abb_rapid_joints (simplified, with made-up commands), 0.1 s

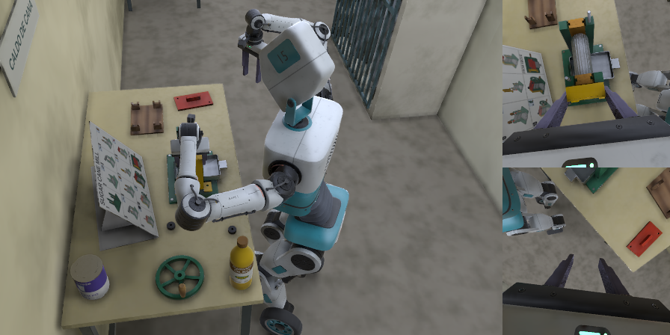R joints 141 65 -109 108 -61 110 -24, 359 -330 1085, 0 0 -100, 93 -36 0, 62. L joints 117 55 -99 121 -72 72 6, 415 137 989, 19 -32 -93, -86 -51 0, 82. Torso joints 294. Base. Camera -179 1175 2251, 22 -64 -73, -93 -37 4
T_ROB_R: MoveAbsJ [141.4,64.8,-108.8,107.7,-60.7,109.9,-24.4], v10, fine, tool0;
T_ROB_R: g_MoveTo 61.6;
T_ROB_L: MoveAbsJ [117.0,55.1,-99.1,121.0,-72.4,71.6,6.0], v10, fine, tool0;
T_ROB_L: g_MoveTo 82.3;
Set_torso [293.9];
Set_base [0.0,0.0,0.0];

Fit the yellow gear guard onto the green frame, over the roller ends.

T_ROB_R: MoveAbsJ [141.4,64.9,-108.8,107.7,-60.7,109.9,-24.4], v10, fine, tool0;
T_ROB_L: MoveAbsJ [116.4,55.2,-99.4,121.4,-73.1,71.0,6.2], v40, fine, tool0;
T_ROB_L: g_MoveTo 77.8;
